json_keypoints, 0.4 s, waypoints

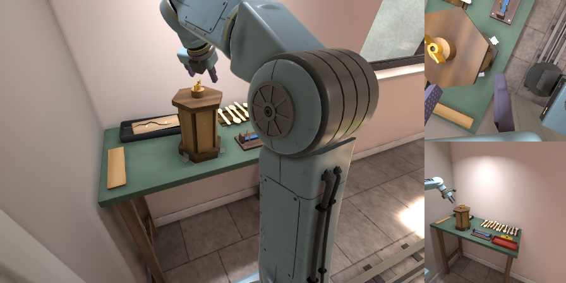R 535 -40 1396, 29 -41 -87, -83 -56 -1, 72. Base. Head -21 38. Camera 20 154 1593, 74 -28 -61, -35 -94 0
{"arm": {"points": [500.5, 8.9, 1500.3, 573.2, -14.2, 1396.9, 497.3, -66.2, 1396.1]}, "base": [0.0, 0.0, 0.000], "head": [-0.359, 0.661]}

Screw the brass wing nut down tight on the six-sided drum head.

{"arm": {"points": [492.3, 7.6, 1502.6, 564.6, -15.6, 1398.9, 488.5, -67.4, 1398.3]}, "base": [-0.1, -0.1, 0.000], "head": [-0.357, 0.661]}
